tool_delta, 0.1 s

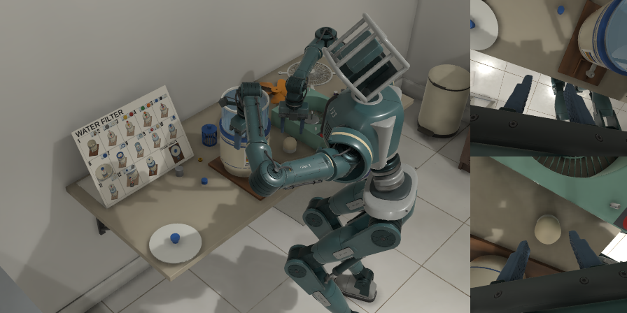R 228 1483 1920, 0 100 0, 100 0 -8, 62. L 31 1277 1593, -9 99 8, 61 -1 79, 50. Base. Camera 2297, 0 64 76, 100 0 0

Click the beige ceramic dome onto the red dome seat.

R500500500 L472462522500496499500 B500500500
